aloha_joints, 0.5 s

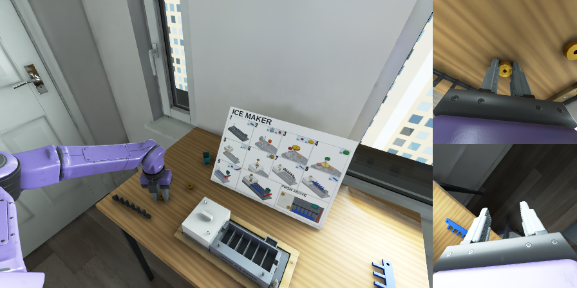R joints 88 123 110 130 47 112 21, 308 -549 232, 23 -29 -93, -78 -62 0, 56. L joints 110 63 48 96 75 77 25, 503 378 14, 1 1 -100, 31 -95 0, 25. Torso joints 693. Base. Camera 131 29 640, 73 27 -63, 34 -94 0
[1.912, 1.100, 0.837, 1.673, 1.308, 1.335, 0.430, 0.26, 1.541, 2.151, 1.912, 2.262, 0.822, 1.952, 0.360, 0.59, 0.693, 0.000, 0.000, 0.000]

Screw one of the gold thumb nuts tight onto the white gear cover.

[2.043, 1.178, 0.855, 1.920, 1.169, 1.405, 0.840, 0.00, 1.541, 2.152, 1.911, 2.261, 0.823, 1.951, 0.359, 0.59, 0.693, 0.000, 0.000, -0.001]
